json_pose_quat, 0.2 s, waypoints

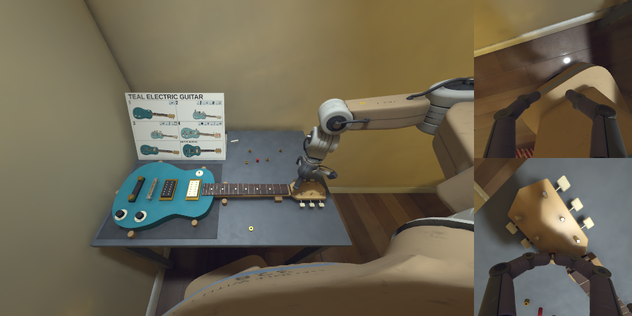R 325 -371 809, 0 0 -100, -50 86 0, 4, tips 0 -12 128, 0 8 129. L 50 331 431, 0 0 -100, 84 -54 0, 40, tips 0 28 146, 0 -28 147. Base. Head -20 49. Camera 94 -27 1346, 62 -23 -75, -34 -94 0
{"right": {"position": [0.325, -0.371, 0.809], "rotation": [0.001, 0.261, -0.965, 0.001], "gripper": 0.004, "thumb": [0.000, -0.012, 0.128], "index": [0.000, 0.008, 0.129]}, "left": {"position": [0.050, 0.331, 0.431], "rotation": [0.001, 0.878, 0.479, 0.000], "gripper": 0.040, "thumb": [0.000, 0.028, 0.146], "index": [0.000, -0.028, 0.147]}, "base": [0.000, 0.000, 0.000], "head": [-0.351, 0.849]}

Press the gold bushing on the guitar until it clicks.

{"right": {"position": [0.324, -0.370, 0.793], "rotation": [-0.002, 0.261, -0.965, -0.003], "gripper": 0.000, "thumb": [0.000, -0.010, 0.128], "index": [0.000, 0.004, 0.127]}, "left": {"position": [0.051, 0.331, 0.430], "index": [0.000, -0.028, 0.146]}, "head": [-0.348, 0.849]}
